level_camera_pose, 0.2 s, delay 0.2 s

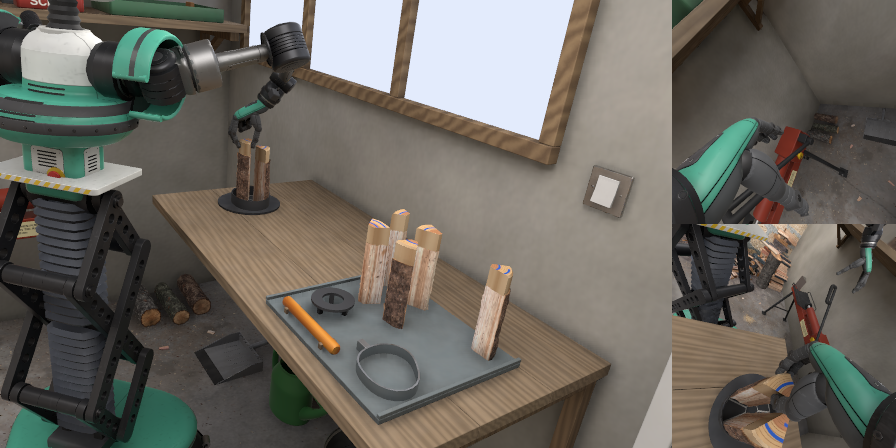R -231 432 1621, 2 100 1, -100 2 -4, 25, tips 15 26 124, 25 66 126, 6 66 125, -10 43 56, -22 42 51. L -806 349 1710, 0 100 0, -11 0 -99, 96, tips 15 12 123, 21 -106 124, 4 -106 125, -13 -107 122, -28 -104 102. Base. Camera 643, 4 38 92, 99 -11 0
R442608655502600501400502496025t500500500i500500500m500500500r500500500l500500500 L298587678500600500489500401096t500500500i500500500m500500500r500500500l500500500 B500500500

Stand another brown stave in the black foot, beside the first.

R442611655502600501400502496010t502519495i498489497m500493498
